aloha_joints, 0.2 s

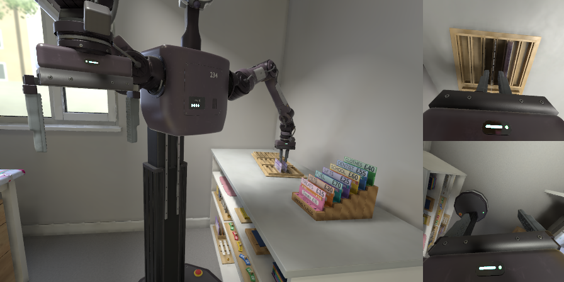R joints 17 135 -8 130 -68 40 127, 319 -382 1135, 0 0 -100, 0 -100 0, 110. L joints 22 115 -96 84 -19 29 34, 81 705 860, 0 0 -100, -70 -71 0, 20. Torso joints 762. Base. Camera 664 -463 1198, -71 68 -19, 68 73 4
[0.380, 2.008, -1.676, 1.468, -0.325, 0.500, 0.587, 0.18, 0.298, 2.360, -0.148, 2.265, -1.187, 0.700, 2.222, 1.00, 0.762, 0.000, 0.000, 0.000]

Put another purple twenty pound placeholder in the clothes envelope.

[0.380, 2.007, -1.676, 1.467, -0.325, 0.501, 0.587, 0.00, 0.298, 2.360, -0.148, 2.265, -1.187, 0.700, 2.222, 1.00, 0.762, 0.000, 0.000, 0.000]
